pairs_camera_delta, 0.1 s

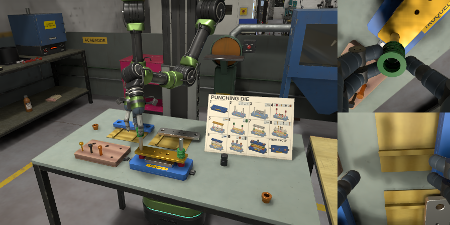R -186 59 1293, 3 91 41, 31 -39 87, 81, tips 0 -50 145, 12 49 147, -12 48 147. L -123 71 1061, 2 90 44, 25 42 -87, 24, tips 0 21 145, 12 -21 146, -12 -20 147. Base. Camera 1540, -2 -92 -40

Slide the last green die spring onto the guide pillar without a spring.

R: position x=+0 y=+0 z=+0 grip=+1 thumb thumb_x=+0 thumb_y=+0 thumb_z=+0 index index_x=+0 index_y=+0 index_z=+0 middle middle_x=+0 middle_y=+0 middle_z=+0 | L: position x=+1 y=+31 z=+14 grip=-15 thumb thumb_x=+0 thumb_y=-12 thumb_z=-4 index index_x=+0 index_y=+10 index_z=-3 middle middle_x=+0 middle_y=+11 middle_z=-4 | base forward=+0 left=+0 turn_left=+0.0
